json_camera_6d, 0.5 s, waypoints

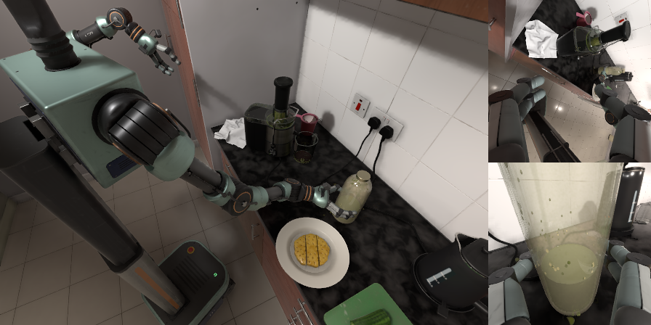R 410 156 903, 97 22 -7, -21 72 -66, 82, tips 0 -51 145, 12 48 147, -12 48 146. L -294 -398 965, 69 56 46, 59 -7 -81, 76, tips 0 47 145, 12 -46 147, -12 -46 147. Camera 1770, -4 -68 -73
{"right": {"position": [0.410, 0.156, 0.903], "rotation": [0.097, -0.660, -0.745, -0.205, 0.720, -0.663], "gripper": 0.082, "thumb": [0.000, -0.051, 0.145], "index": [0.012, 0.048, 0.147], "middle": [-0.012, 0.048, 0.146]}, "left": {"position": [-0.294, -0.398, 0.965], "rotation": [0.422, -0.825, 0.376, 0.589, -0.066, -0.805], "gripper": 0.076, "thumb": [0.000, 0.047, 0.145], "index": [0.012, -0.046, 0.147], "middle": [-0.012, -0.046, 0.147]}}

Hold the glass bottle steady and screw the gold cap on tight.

{"right": {"position": [0.402, 0.137, 0.891], "rotation": [0.083, -0.669, -0.738, -0.187, 0.717, -0.671], "gripper": 0.067, "thumb": [0.000, -0.020, 0.141], "index": [0.012, 0.022, 0.144], "middle": [-0.012, 0.022, 0.143]}, "left": {"position": [-0.292, -0.398, 0.965], "rotation": [0.422, -0.825, 0.375, 0.589, -0.065, -0.806], "gripper": 0.076, "thumb": [0.000, 0.048, 0.145], "index": [0.012, -0.047, 0.147], "middle": [-0.012, -0.047, 0.147]}}
